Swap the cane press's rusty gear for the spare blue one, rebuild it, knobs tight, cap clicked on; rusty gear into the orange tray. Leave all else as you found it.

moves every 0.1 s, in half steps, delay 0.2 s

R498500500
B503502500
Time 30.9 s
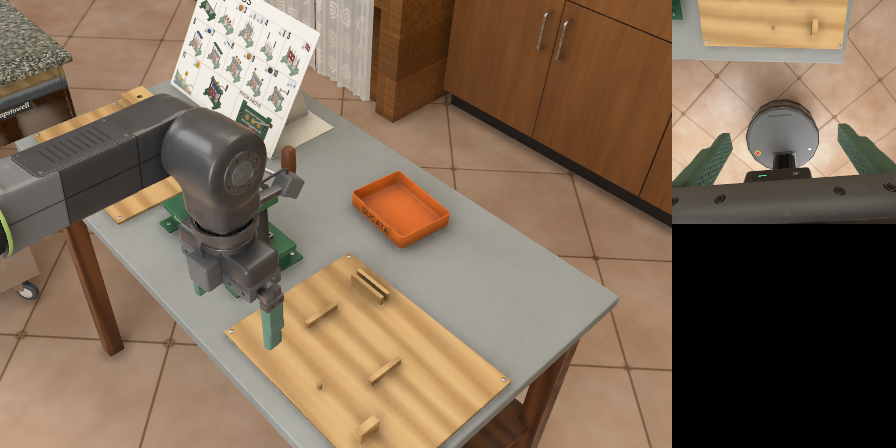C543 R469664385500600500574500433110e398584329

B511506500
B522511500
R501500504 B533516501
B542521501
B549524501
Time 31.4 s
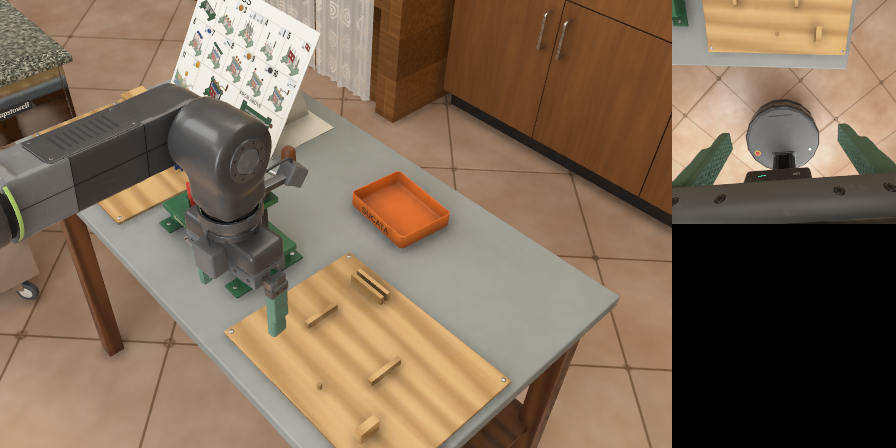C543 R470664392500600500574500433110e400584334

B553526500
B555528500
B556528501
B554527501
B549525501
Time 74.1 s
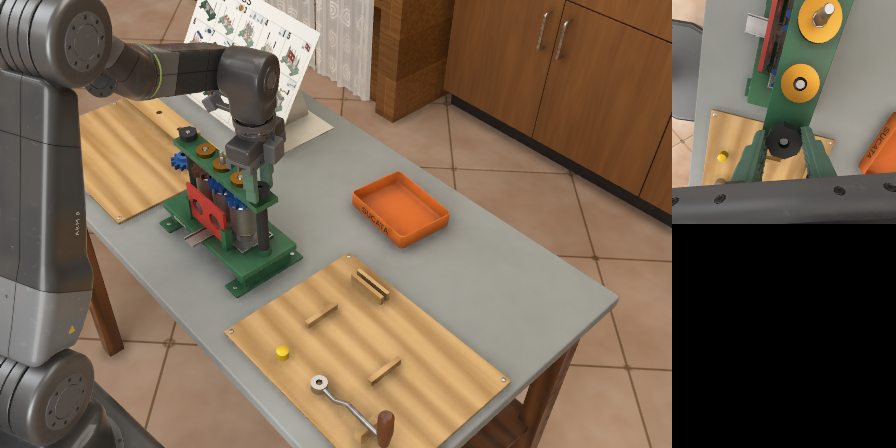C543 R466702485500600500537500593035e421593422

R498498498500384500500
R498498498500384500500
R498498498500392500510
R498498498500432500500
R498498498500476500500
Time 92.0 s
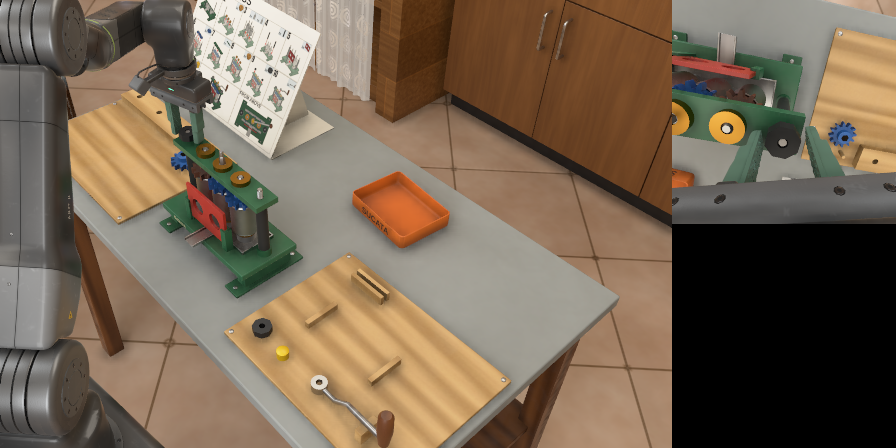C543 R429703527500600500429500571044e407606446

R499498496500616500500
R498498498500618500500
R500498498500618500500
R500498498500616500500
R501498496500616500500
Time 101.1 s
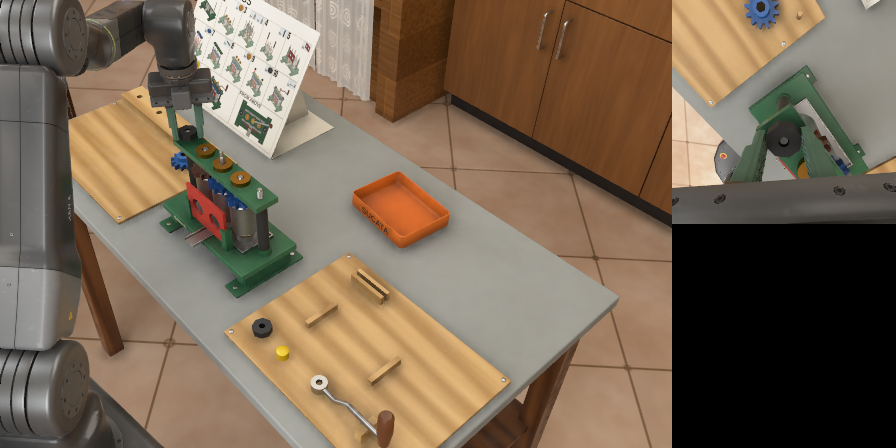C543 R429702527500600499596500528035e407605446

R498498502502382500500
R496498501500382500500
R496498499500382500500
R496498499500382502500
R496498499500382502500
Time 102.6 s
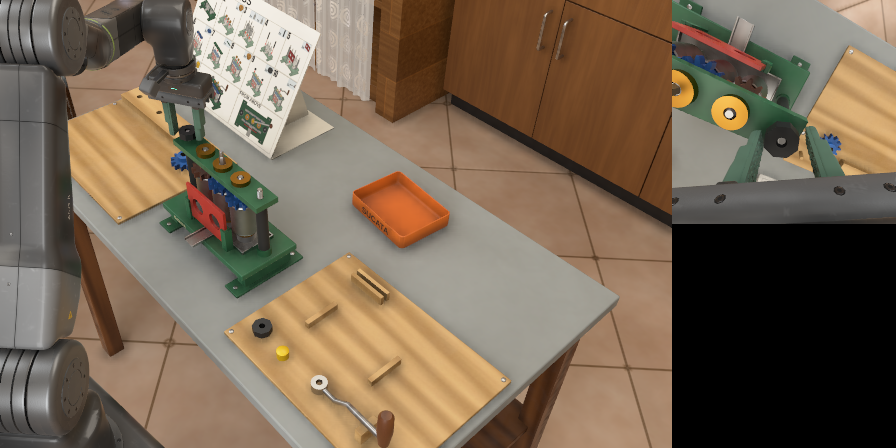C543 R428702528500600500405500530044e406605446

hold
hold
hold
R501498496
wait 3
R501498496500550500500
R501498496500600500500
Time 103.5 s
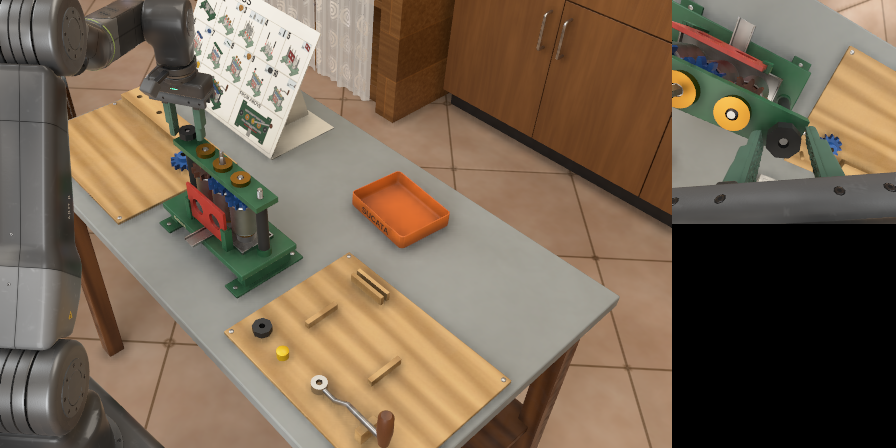C543 R429702527500600500405500530044e407605446

R500498498500614500500
R500498498500616500500
R500498498500618500500
R501498496500616500500
R499498496500616500500
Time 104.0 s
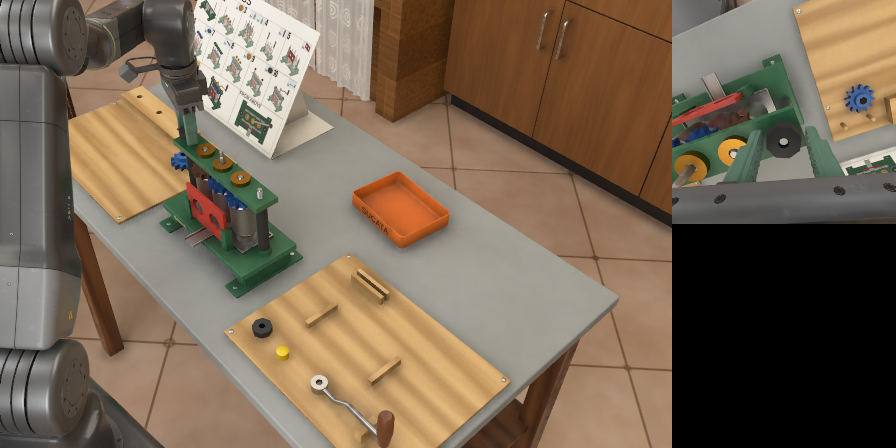C543 R429702527500600500467500595044e407605446

R498498498500616500500
R500498498500616500500
R500498498500618500500
R500498498500618500500
R500498498500616500500
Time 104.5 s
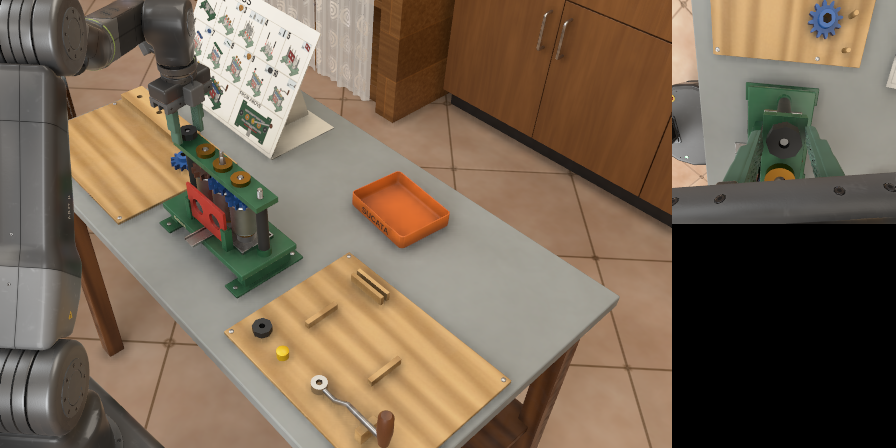C543 R429702527500600500571500571044e407605446

R501498496500616500500
R501498496500616500500
R500498498500616500500
R500498498500618500500
R499498496500618500500
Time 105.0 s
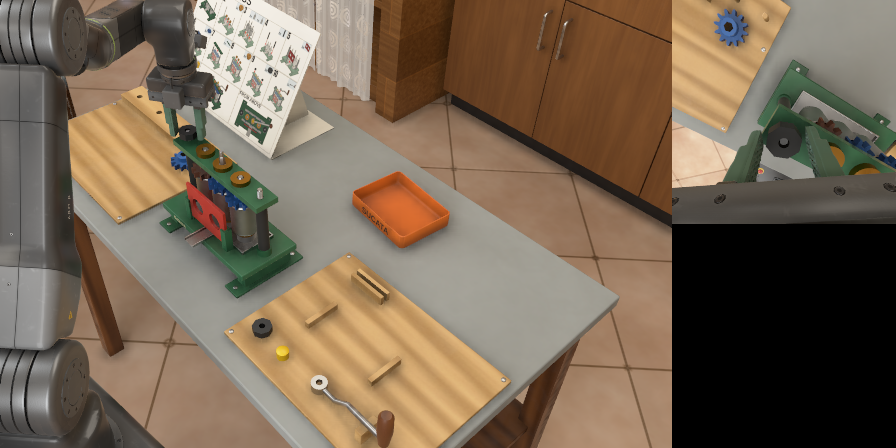C543 R429702527500600500594500467044e407605446

R499498496500616500500
R500498498500616500500
R500498498500616500500
R500498498502616500500
R501498496502608500460
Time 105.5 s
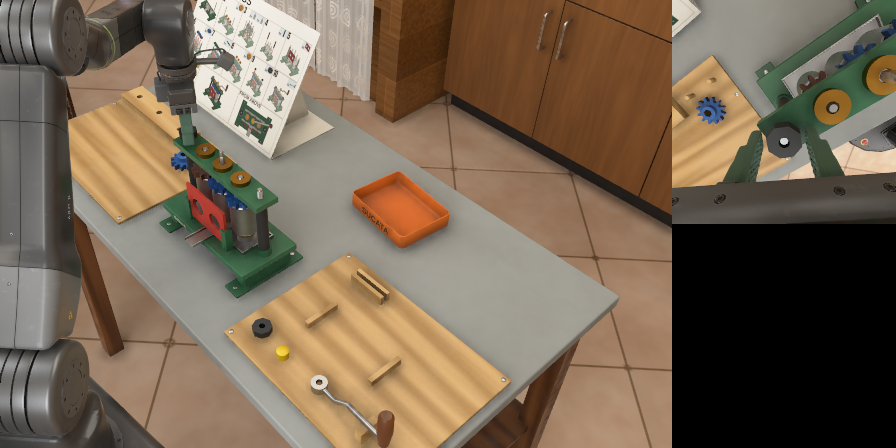C543 R429702527500600500511500401044e407605446

R501498496500568500460
R500498498500524500460
hold
R500498498500500500462
hold
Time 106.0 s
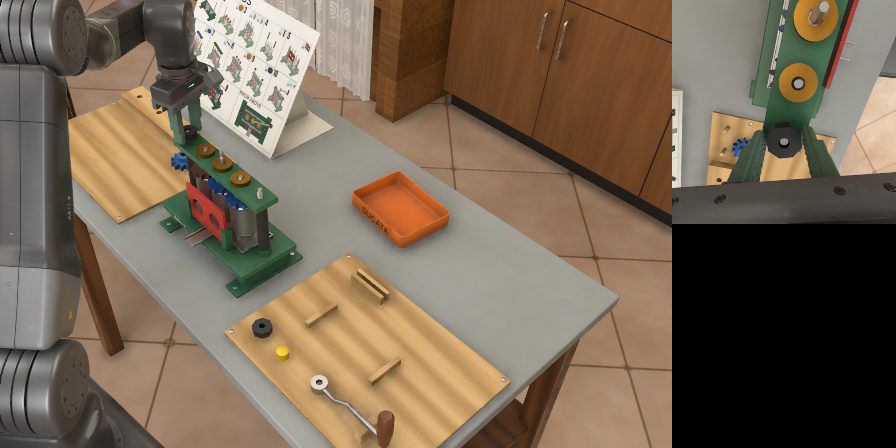C543 R429702527500600500449500414035e407605446

R500498498500490500500
R500498498500448500500
R500498498500406500500
R500498498500388500500
R500498498500384500500
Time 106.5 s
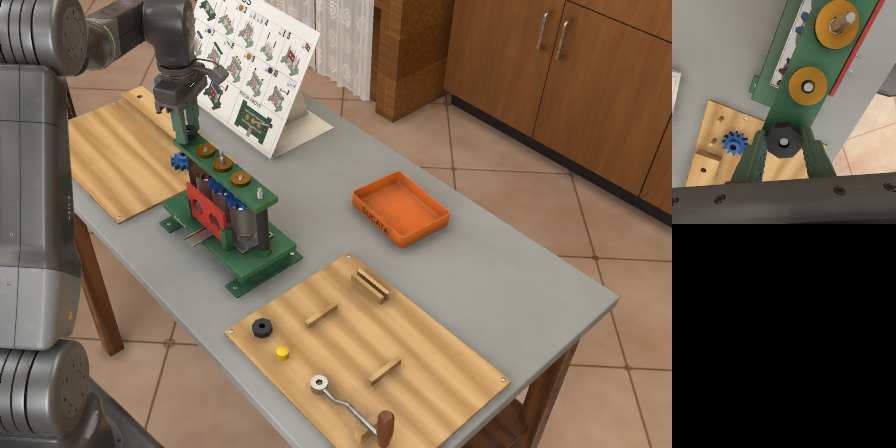C543 R429702527500600500474500403034e407605446

R500498498500382500500
R500498498500382500500
R500498498500382500500
R500498498500382500500
R500498498500382500500
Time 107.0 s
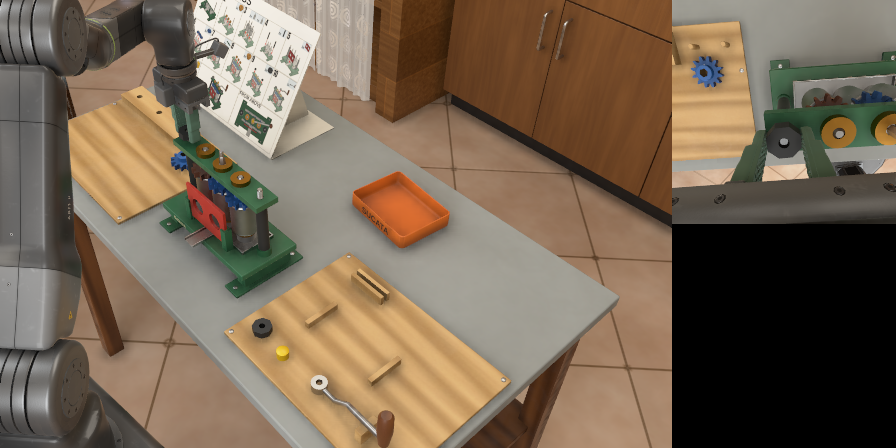C543 R429702527500600500575500434034e407605446

R500498498500382500500
R500498498500382500500
R500498498500382500500
R500498498500382500500
R500498498500382500500
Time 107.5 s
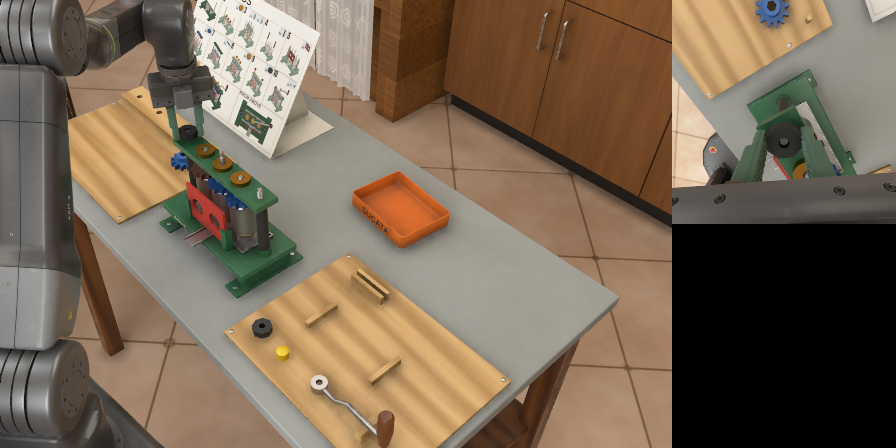C543 R429702527500600500587500549034e407605446

R500498498500384500500
R500498498500384500500
R500498498500382500500
R500498498500382500500
R500498498500384500500
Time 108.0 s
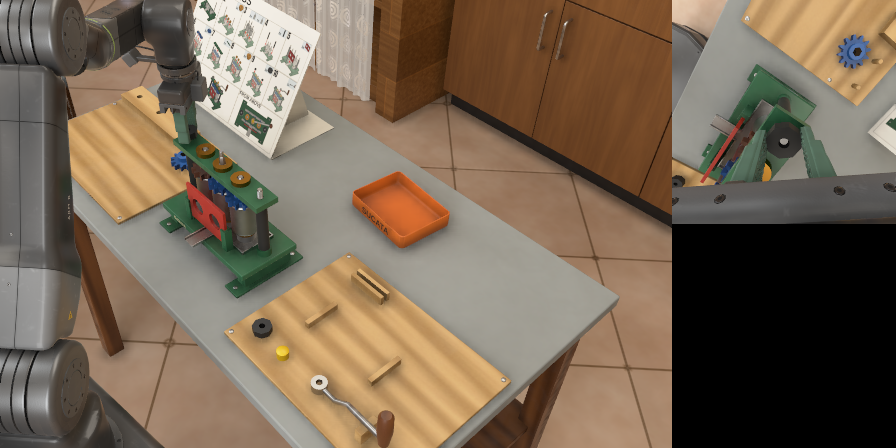C543 R429702527500600500504500600034e407605446

R500498498500384500500
R500498498500382500500
R500498498500392500510
R500498498500434500500
R500498498500476500500
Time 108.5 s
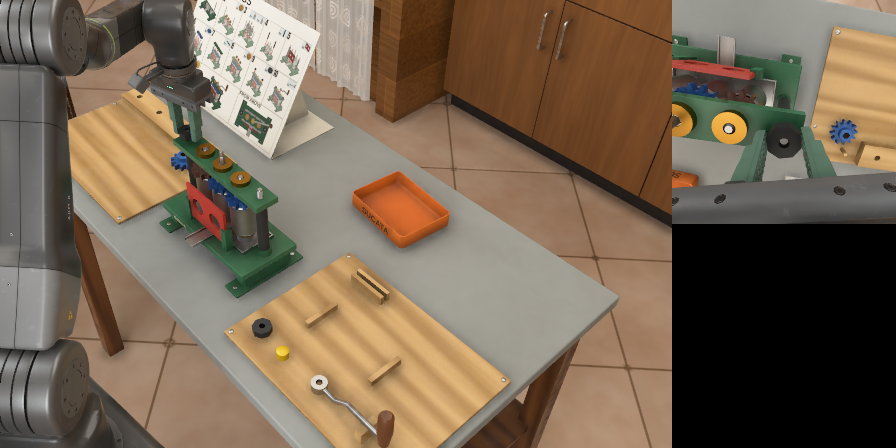C543 R429702527500600500412500548034e407605445

hold
hold
hold
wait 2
R499498496500550500500
R499498496500600500500
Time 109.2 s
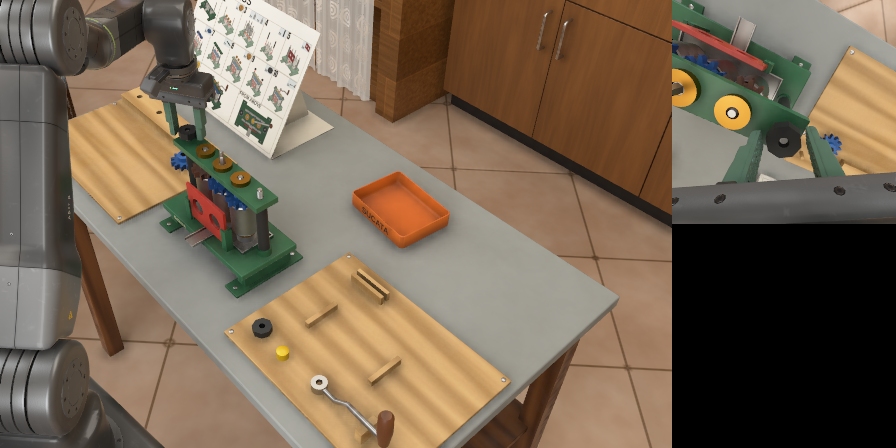C543 R429702527500600500404500530044e407605446

R500498498500616500500
R500498498500616500500
R501498496500616500500
R501498496500618500500
R500498498500618500500
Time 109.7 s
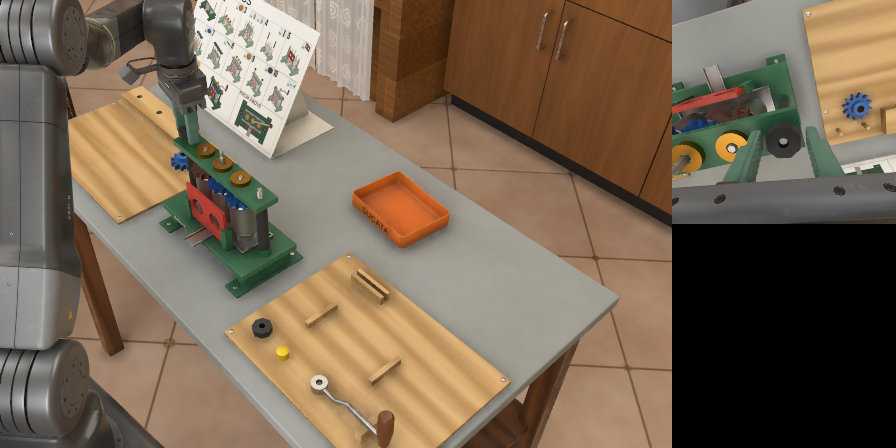C543 R429702527500600500457500590044e407605446

R500498498500616500500
R498498498500616500500
R499498496500616500500
R501498496500616500500
R500498498500618500500
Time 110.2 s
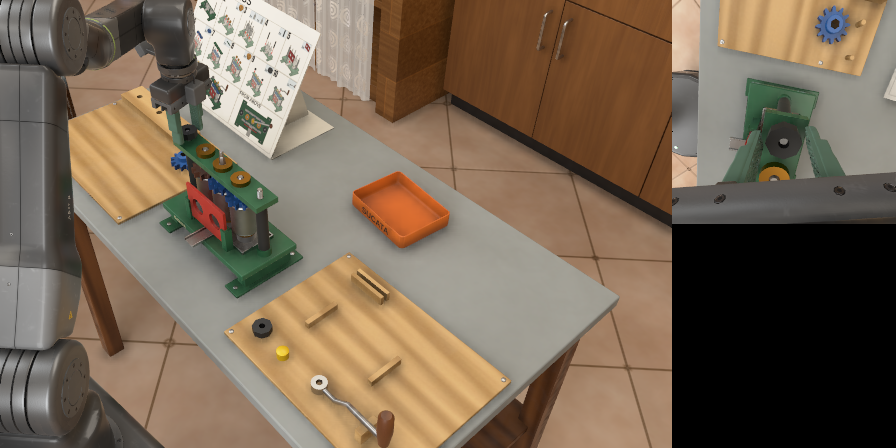C543 R429702527500600500563500578044e407605445

R500498498500618500500
R500498498500616500500
R501498496500616500500
R501498496500616500500
R500498498500616500500
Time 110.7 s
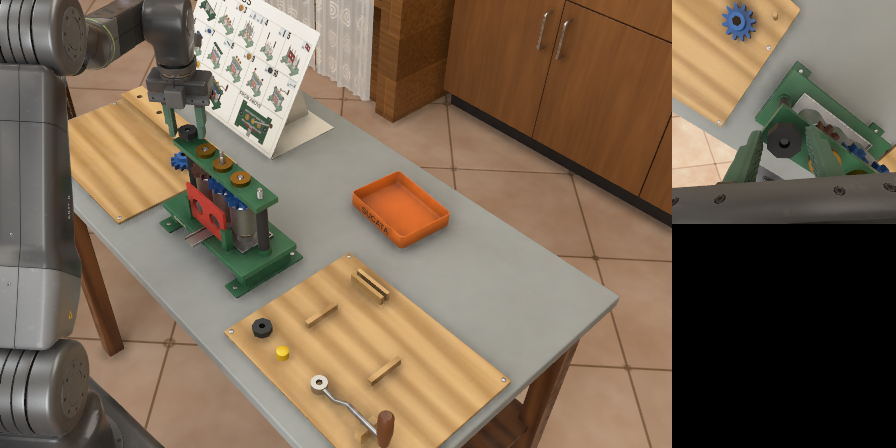C543 R429702527500600500597500477044e407605445

R500498498500618500500
R500498498500618500500
R501498496502616500500
R499498496502616500500
R498498498500616500500
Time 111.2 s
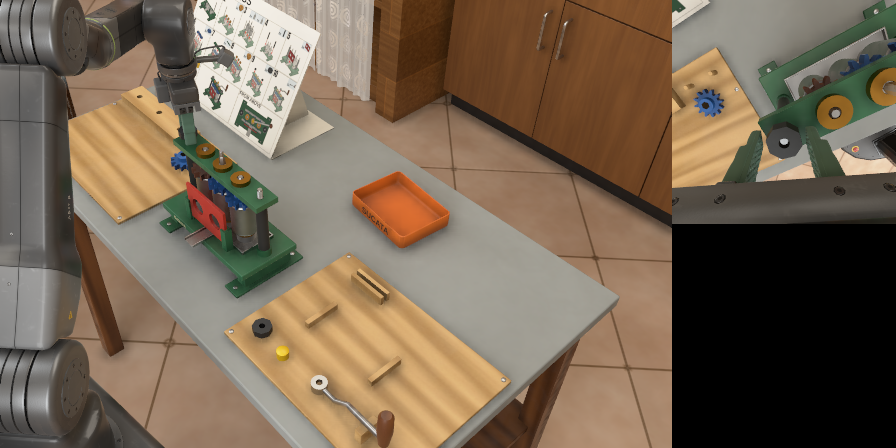C543 R429702527500600500522500402044e407605446

R500498498500616500500
R500498498500608500460
R501496496500568500460
R500498498500524500460
hold
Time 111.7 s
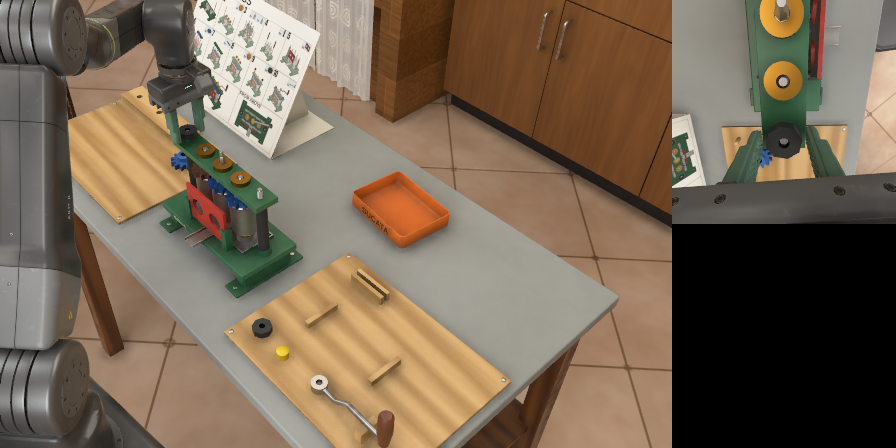C543 R429702527500600500423500436044e407605445

R500498498500500500465
hold
R500498498500490500500
R500498498500450500500
R500498498502406500500
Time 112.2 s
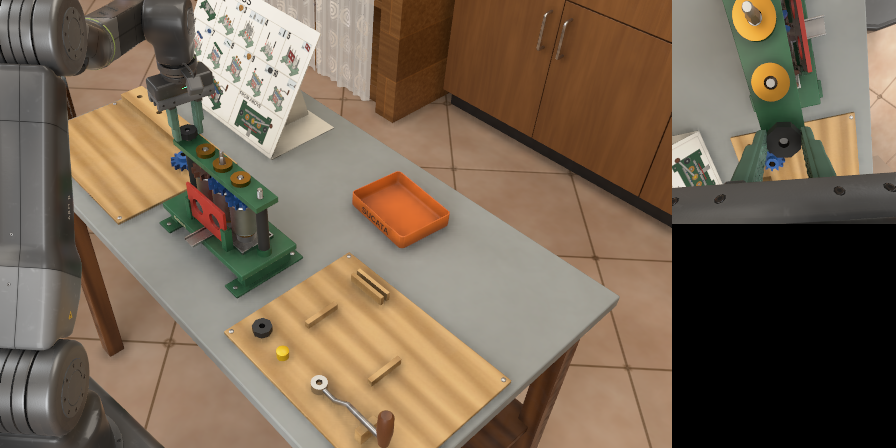C543 R429702527500600500417500444034e407605446

R500498498502386500500
R500498498500382500500
R500498498500384500500
R500498498502384500500
R500498498500382500500
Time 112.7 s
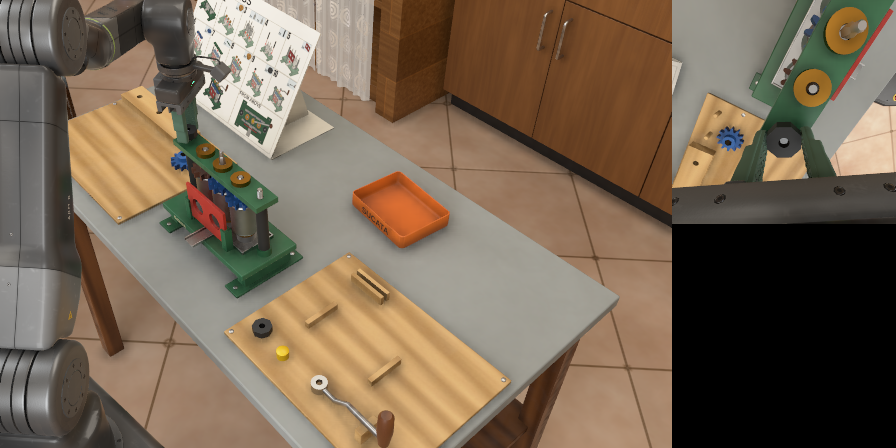C543 R429702527500600500496500400034e407605446

R500498498500382500500
R500498498500384500500
R500498498500384500500
R500498498500384500500
R500498498500382500500
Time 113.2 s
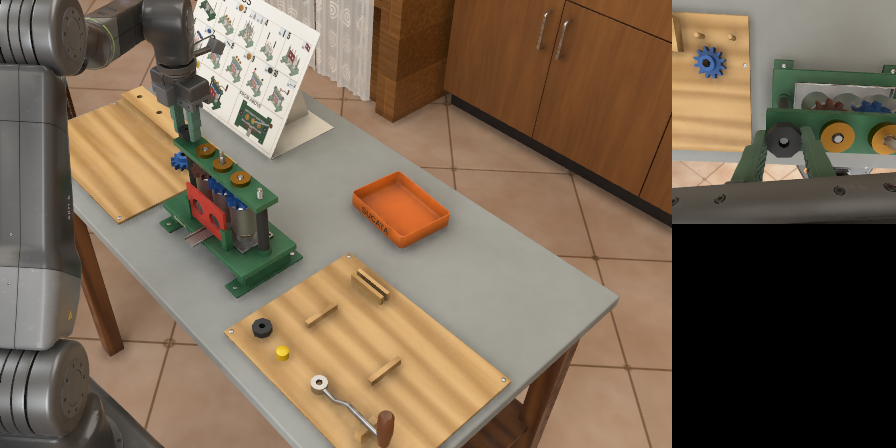C543 R429702527500600500582500443034e407605445

R500498498500382500500
R500498498500384500500
R500498498500384500500
R500498498500382500500
R498498498500382500500
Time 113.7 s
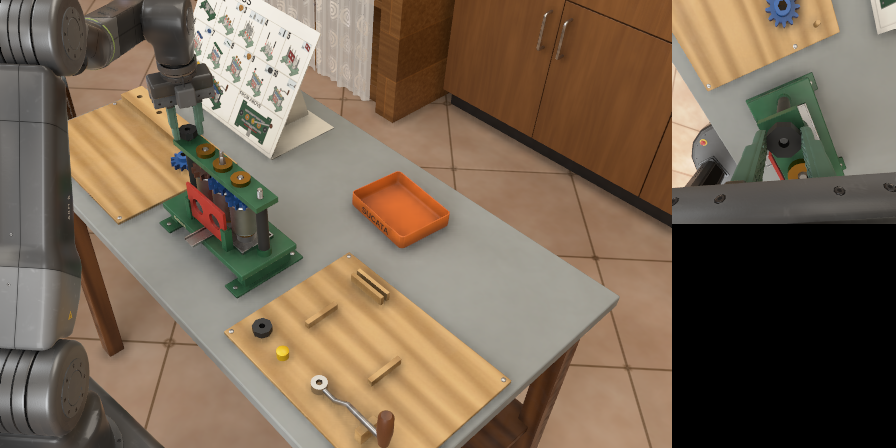C543 R429702527500600500587500549034e407605445

R498498498500384500500
R498498498500384500500
R498498498500384500500
R500496498500382500500
R500496498500382500500
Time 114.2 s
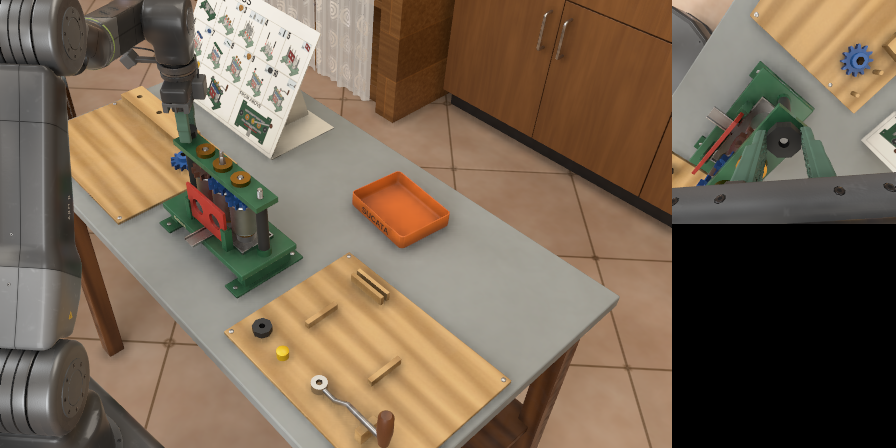C543 R429702527500600500482500598034e407605445

R500492498500384500500
R499492496500392500500
R499494496500432500500
hold
R500498498
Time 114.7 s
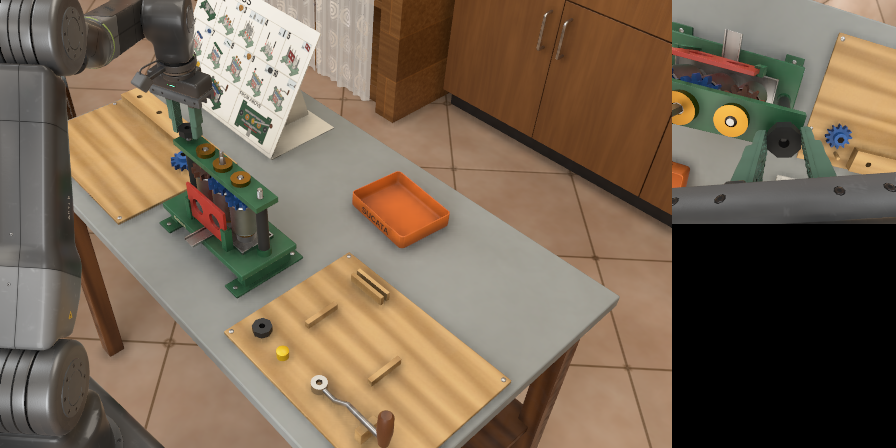C543 R429701527500600500408500539034e407605445

hold
R500494498
R501478496
R496462497502502500500
R476456500500518500500
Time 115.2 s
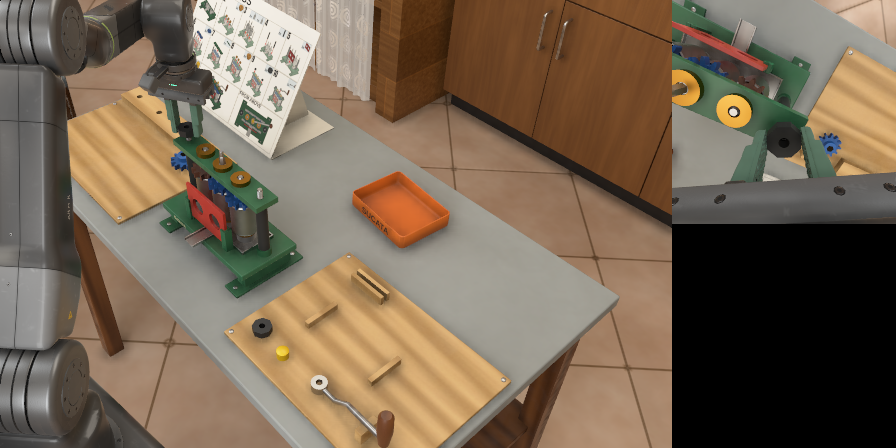C543 R429700527500600499405500530034e407605445

R449466503500538500500
R419494508500568500500
R401526511500596500500
R403556511500608500500
R413576507500610500500
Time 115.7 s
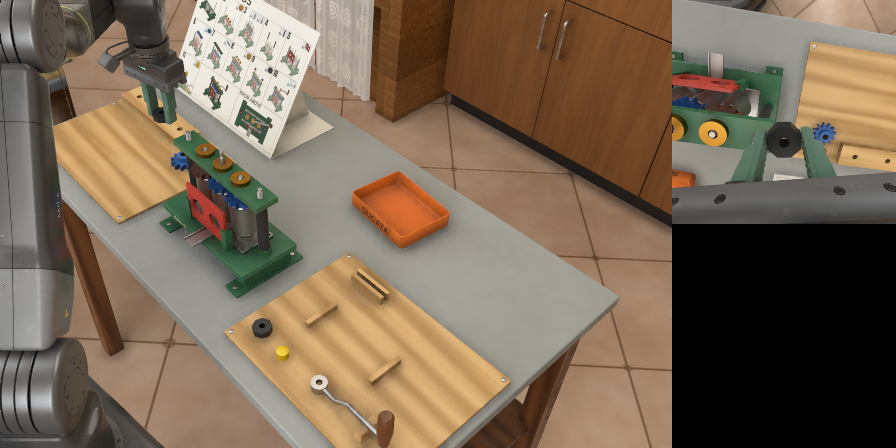C543 R415694529500600500424500565034e402603443

R428590505500612500500
R440598505502612500500
R455606504502612500500
R465610502502610500500
R478610500502600500500
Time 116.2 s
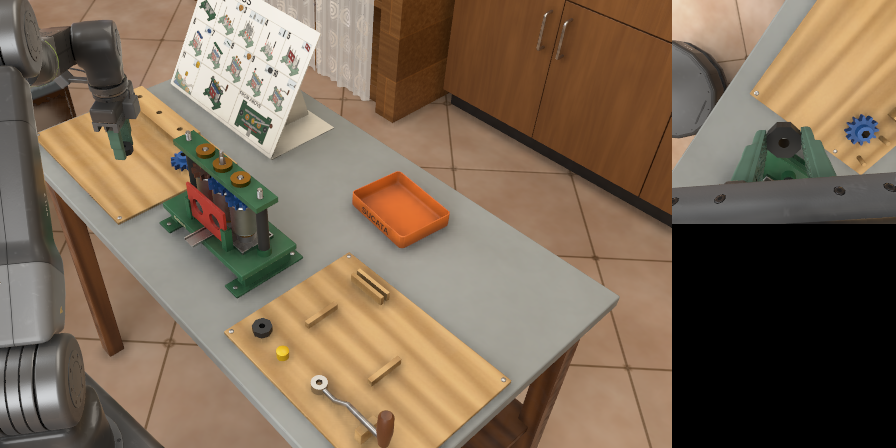C543 R394718532500600500520500598034e391610451

R488600498502584502500
R494576497500550502500
R498550498500518500500
R500528498
R501512496500502500516
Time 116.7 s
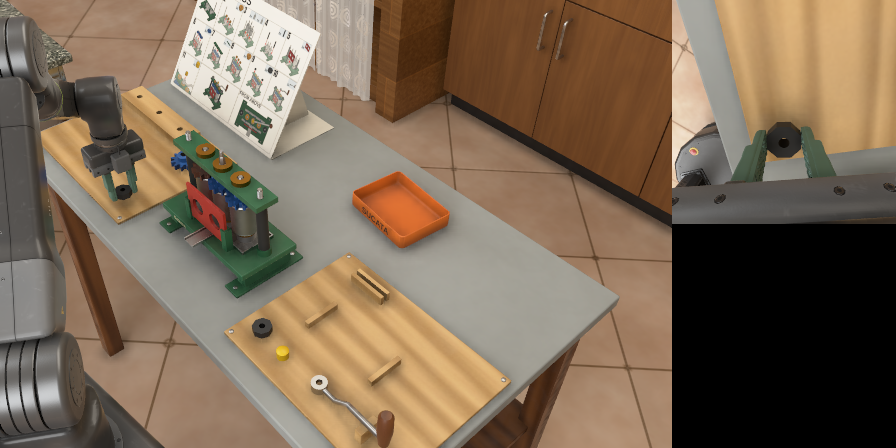C543 R389745532500600500580501560034e386623462

R500504498
hold
R500500498
hold
hold
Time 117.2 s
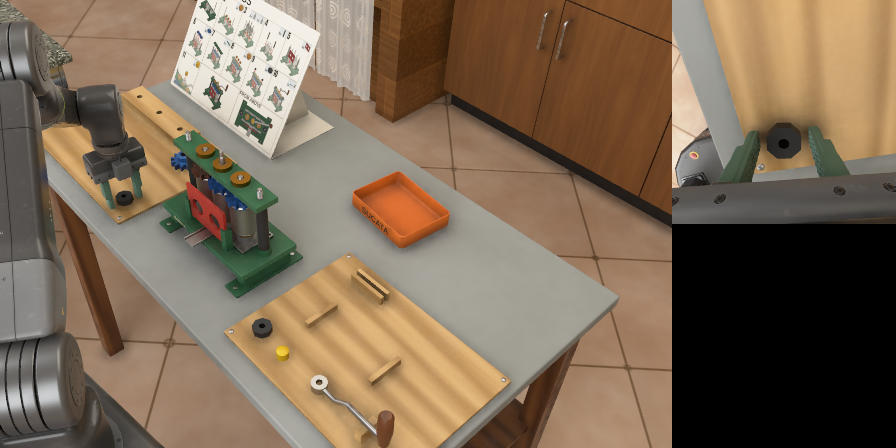C543 R389748532500600499581500559050e386626464

R500480498
R500458498500502500500
R503434496502518500500
R505414495502540500516
R512400492500570500500
R516394491498594500500
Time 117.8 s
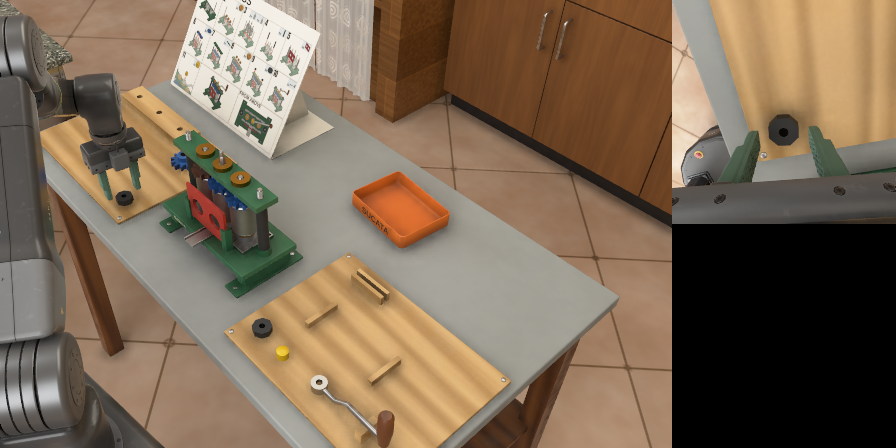C543 R390740532500600500584500554050e387621461

R525396486500604500500
R536400482500606500500
R549404476500604500500
R558414472500604500500
R569426466500606500500
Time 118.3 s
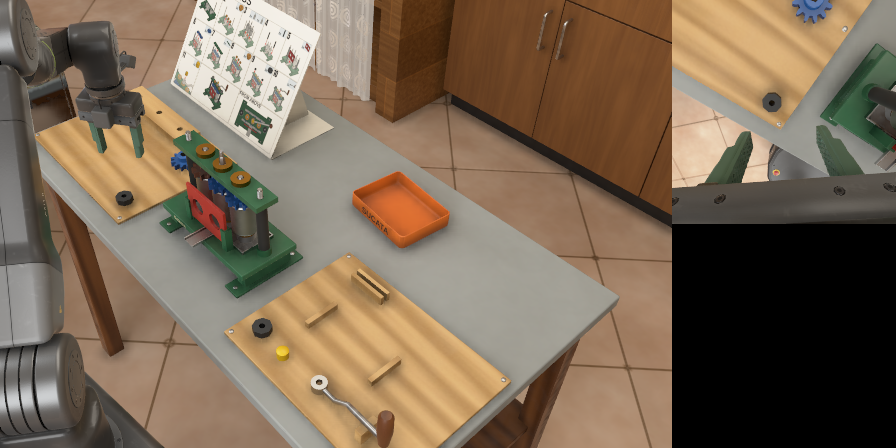C543 R396712529500600500596500472066e391608448

R578438461500606500500
R587454459500606500500
R593468456498606500500
R598484455498604500500
R598498455500604500500
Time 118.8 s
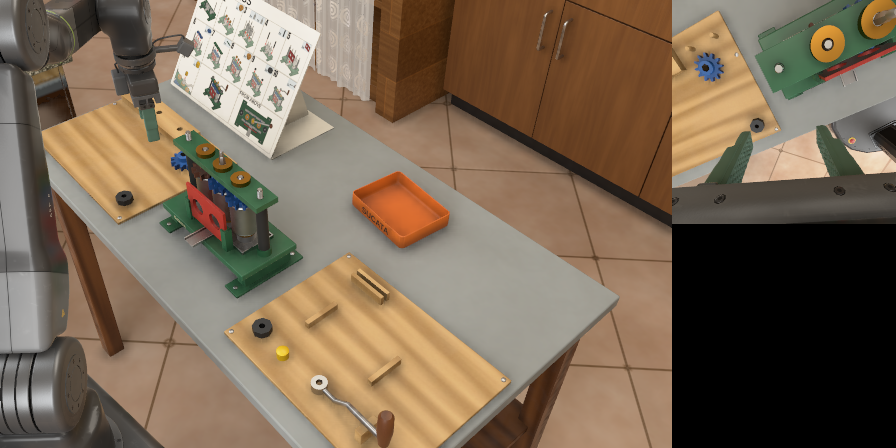C543 R416693520500600501526501404066e401598435

R596516454500602500500
R589532457500592498500
R565546467500562498500
R536552480500532500500
R516548491500512500500
